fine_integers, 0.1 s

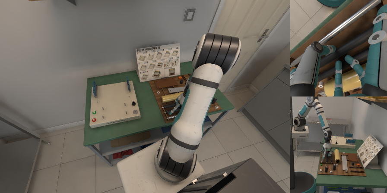R 354 -339 48, 3 0 -100, 98 -21 3, 35, tips 0 -26 146, 110 -36 132, 15 20 147, -15 21 147, -113 -36 129. Base. Camera 10 150 819, 57 -29 -77, -45 -89 0
35398,-33854,4770,24296,19632,363,3473,0,-2557,14637,11004,-3551,13183,1493,2020,14697,-1479,2064,14674,-11259,-3640,12932,0,0,0

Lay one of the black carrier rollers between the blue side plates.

35411,-33882,3373,24231,19577,415,3492,0,-2504,14639,11378,-3704,12806,1506,2024,14694,-1462,2022,14684,-11313,-3717,12894,-1,-5,2
